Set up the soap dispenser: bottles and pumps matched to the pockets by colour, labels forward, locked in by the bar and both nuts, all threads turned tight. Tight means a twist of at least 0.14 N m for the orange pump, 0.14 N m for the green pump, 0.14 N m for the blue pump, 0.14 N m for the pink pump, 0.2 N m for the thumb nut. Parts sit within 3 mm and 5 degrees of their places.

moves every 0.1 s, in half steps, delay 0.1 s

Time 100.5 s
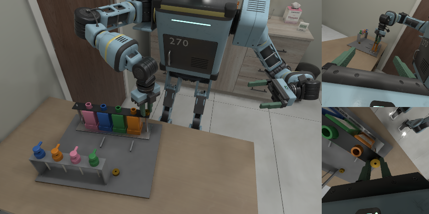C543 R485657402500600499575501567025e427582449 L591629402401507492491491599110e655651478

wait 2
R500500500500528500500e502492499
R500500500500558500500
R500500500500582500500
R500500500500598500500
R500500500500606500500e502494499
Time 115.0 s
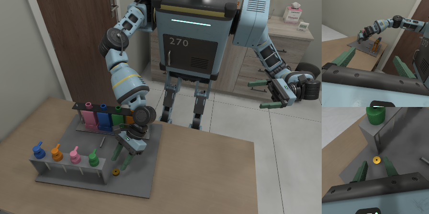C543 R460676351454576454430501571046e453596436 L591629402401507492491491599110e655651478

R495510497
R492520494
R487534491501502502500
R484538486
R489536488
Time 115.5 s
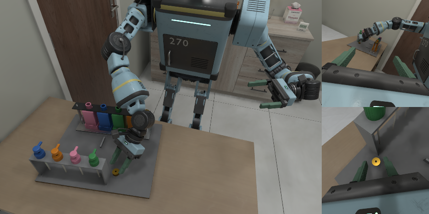C543 R457682350453575455431500572046e455600435 L591629402401507492491491599110e655651478

R492524492
hold
R499502498
hold
R500502500500500500468
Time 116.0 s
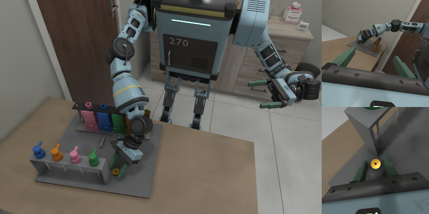C543 R456686348452575454431500572046e458606436 L591629402401507492491491599110e655651478

hold
R500500500
hold
hold
hold
R500496500
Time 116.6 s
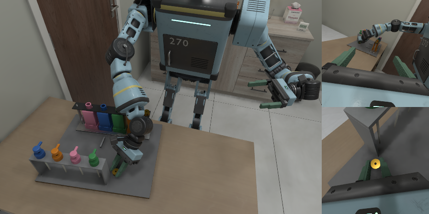C543 R456686348453575454431500572026e458606436 L591629402401507492491491599110e655651478

R500486500
R497472503
R484456519
R469446541
R454444562501500498500e405444533
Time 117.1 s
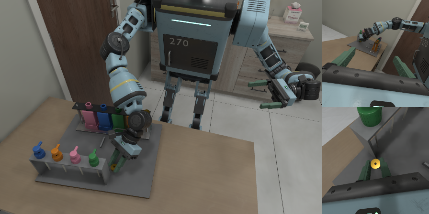C543 R454679351452575454431500572026e453601436 L591629401401507492491491599110e655651478

R445450574e399452547
R440454578e406452553
R440454580e416450557
R441454582e422452564
R441454582e427458571
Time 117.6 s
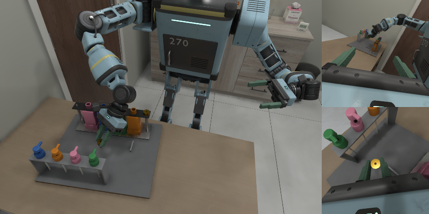C543 R439665371453576454430501572026e428586449 L591629402401507492491491599110e655651478

R440454580e426474581
R440456580e428488589
R440458580
R440456578
R439468582
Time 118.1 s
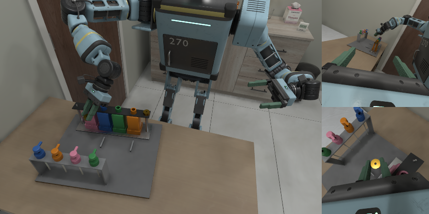C543 R422652393453576454430501572026e408579471 L591629402401507492491491599110e655651478

R439482582e454518609
R446496570
R456506555
R475514531
R491516513
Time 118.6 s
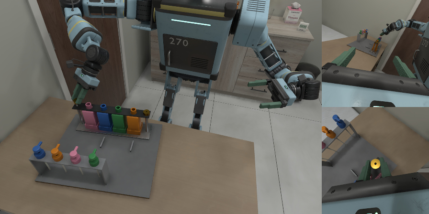C543 R408650412453576454431500572026e397582498 L591629402401507492491491599110e655651478

R499510504
hold
R500500500
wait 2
R500500500
hold
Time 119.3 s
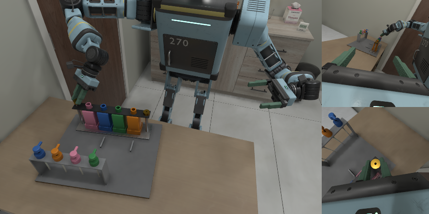C543 R408652412453576454431500572026e397583500 L591629402401507492491491599110e655651478

hold
R498502499
R497504497
R497506497
R495508497
R495510497
R499512498
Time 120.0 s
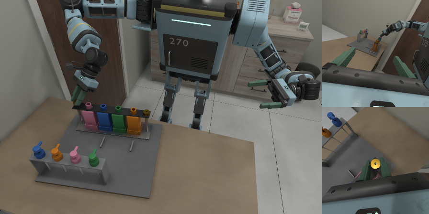C543 R407653412453576455431500572026e397583499 L591629402401507492491491599110e655651478

R500512500
R500510500
R500500500
hold
hold
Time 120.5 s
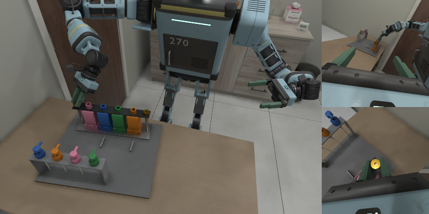C543 R406655412453575454431500572025e397584498 L591629402401507492491491599110e655651478

hold
hold
hold
R500500500500500500514
hold
hold
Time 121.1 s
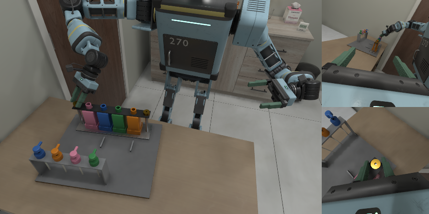C543 R406655412453575454431500572039e397584499 L591629402401507492491491599110e655651478

hold
hold
R500500500503500495500
R500500500508500492500
R500500500515500486500
R502500499520500480500
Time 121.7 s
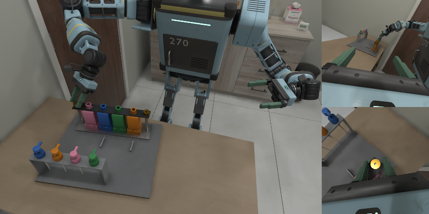C543 R407655412456579458431500572039e397584499 L591629402401507492491491599110e655651478

R502500499523500477500
R501502502525500475500
R501502502525500475500
R502502501525500475500
R503502503525500475500
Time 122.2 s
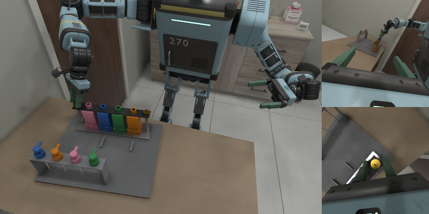C543 R407655412476594477431500572039e398581496 L591629402401507492491491599110e655651478

R502502501525500475500e509492471
R502502501523500476500
R502502501520500480500
R502502501513500486500
R501502502508502492500
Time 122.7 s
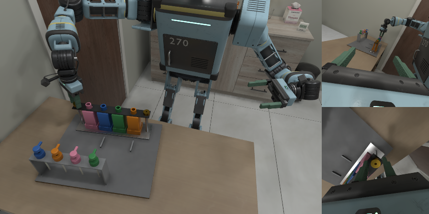C543 R408656412497600497430500572039e400580488 L591629402401507492491491599110e655651478

hold
R500500500
hold
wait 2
R502500501
R502500501500500500460
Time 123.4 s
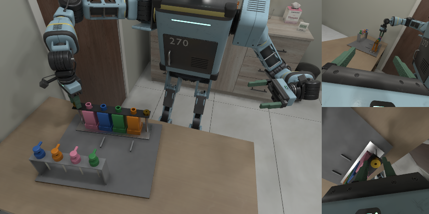C543 R408656413499600500431500572039e401581487 L591629402401507492491491599110e655651478

hold
hold
hold
R500500500498504501500
R500500500498524501500
R500500500500548500500
